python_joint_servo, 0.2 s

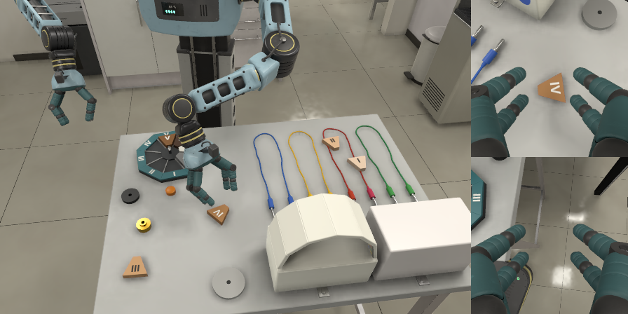R joints 51 90 -66 135 -120 49 -56, 442 -268 110, 53 20 -83, 36 -93 0, 52, tips 19 -34 131, 19 34 131, -19 34 131, -19 -34 131. L joints 72 17 -82 68 -144 91 8, 635 171 80, 42 45 -79, 73 -68 -1, 52, tips 19 34 131, 19 -34 131, -19 -34 131, -19 34 131. Torso joints 726. Base. Camera 1199 296 786, -69 -10 -71, -13 99 -1
right.servo_j([0.884, 1.565, -1.158, 2.363, -2.100, 0.856, -0.970])
right.gripper.move(0.052)
right.move_thumb(0.019, -0.034, 0.131)
right.move_index(0.019, 0.034, 0.131)
right.move_middle(-0.019, 0.034, 0.131)
right.move_ring(-0.019, -0.034, 0.131)
left.servo_j([1.257, 0.299, -1.432, 1.193, -2.517, 1.597, 0.144])
left.gripper.move(0.052)
left.move_thumb(0.019, 0.034, 0.131)
left.move_index(0.019, -0.034, 0.131)
left.move_middle(-0.019, -0.034, 0.131)
left.move_ring(-0.019, 0.034, 0.131)
torso.move(0.726)
base.move(0.000, 0.000, 0.000)

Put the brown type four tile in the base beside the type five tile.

right.servo_j([0.883, 1.565, -1.159, 2.363, -2.101, 0.854, -0.971])
right.move_index(0.019, 0.035, 0.131)
left.servo_j([1.263, 0.208, -1.461, 0.980, -2.505, 1.552, 0.192])
